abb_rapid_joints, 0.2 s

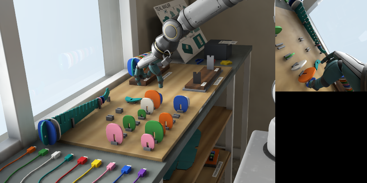R joints 26 6 11 116 -9 19 -12, 496 -125 100, 1 -25 -97, 100 0 1, 41, tips 13 2 105, 12 76 105, 5 37 62. Torso joints 516. Base. Camera 52 847 457, 42 -84 -34, -90 -43 -6
MoveAbsJ [25.6,5.7,10.8,116.2,-9.4,18.7,-12.2], vmax, fine, tool0;
g_MoveTo 41.3;
Set_thumb [12.9,2.5,104.5];
Set_index [12.2,76.1,105.1];
Set_middle [5.0,36.8,62.0];
Set_torso [516.4];
Set_base [0.0,0.0,0.0];

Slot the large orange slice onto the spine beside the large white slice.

MoveAbsJ [26.5,6.0,10.6,116.9,-8.4,18.2,-14.3], vmax, fine, tool0;
g_MoveTo 41.2;
Set_thumb [12.9,2.8,104.5];
Set_index [12.2,75.5,105.2];
Set_middle [5.0,36.9,61.9];
Set_base [0.0,-0.1,0.0];
